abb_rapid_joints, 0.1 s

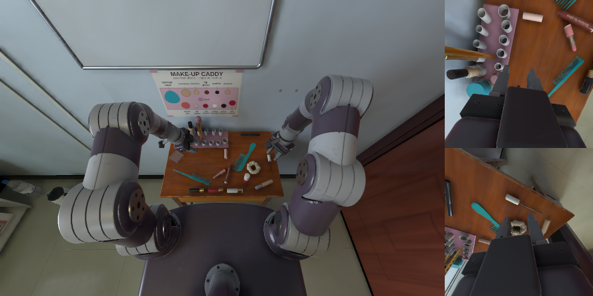R joints 13 29 23 104 13 26 28, 415 -248 860, -1 10 -99, -79 -61 -6, 37. L joints 6 4 65 80 -126 -30 38, 453 138 874, 23 -39 -89, -97 -7 -23, 40. Torso joints 682. Base. Head 0 57. Camera 12 0 1545, 54 0 -84, 0 -100 0
T_ROB_R: MoveAbsJ [12.9,28.7,22.9,104.3,12.7,26.3,27.6], vmax, fine, tool0;
T_ROB_R: g_MoveTo 36.8;
T_ROB_L: MoveAbsJ [6.0,4.2,64.8,80.0,-125.7,-30.1,37.5], vmax, fine, tool0;
T_ROB_L: g_MoveTo 39.7;
Set_torso [682.3];
Set_base [0.0,0.0,0.0];
Set_head [0.1,57.2];

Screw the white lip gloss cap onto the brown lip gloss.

T_ROB_R: MoveAbsJ [11.3,31.7,23.7,101.0,7.5,25.1,13.3], vmax, fine, tool0;
T_ROB_L: MoveAbsJ [-2.1,-2.7,67.9,86.6,-131.2,-24.0,29.1], vmax, fine, tool0;
Set_head [0.2,57.1];
